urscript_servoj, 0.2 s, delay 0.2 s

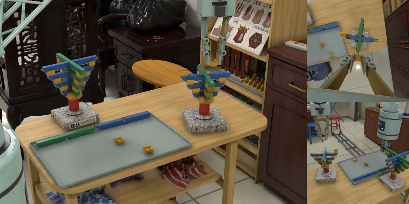R joints -18 54 72 0 54 -51, 944 293 319, 0 0 -100, 93 -36 0, 27. Torso joints 228. Base. Camera -79 -1015 923, 46 78 -43, 86 -51 -1
servoj([-0.3102, 0.9461, 1.2574, 0.0016, 0.9347, -0.8930])
rq_move(215)
set_torso([0.228])
set_base([0.000, 0.000, 0.0000])

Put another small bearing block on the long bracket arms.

servoj([-0.3102, 0.9568, 1.2588, 0.0023, 0.9244, -0.8931])
rq_move(255)
set_base([0.000, 0.000, -0.0001])
